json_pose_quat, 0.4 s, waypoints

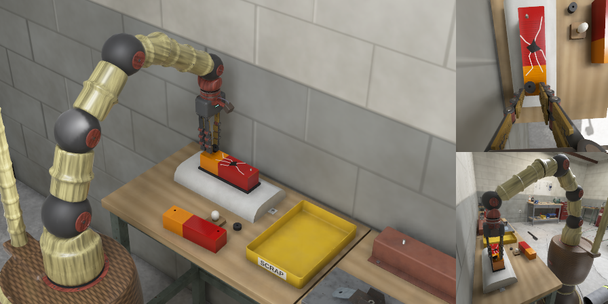R 647 128 141, -1 -1 -100, -100 -9 1, 34. Camera -635 -1319 1460, 56 60 -57, 73 -68 0
{"arm": {"position": [0.647, 0.128, 0.141], "rotation": [0.006, 0.739, -0.674, 0.001], "gripper": 0.034}}

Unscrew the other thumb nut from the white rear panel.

{"arm": {"position": [0.649, 0.127, 0.140], "rotation": [0.006, 0.327, -0.945, 0.000]}}
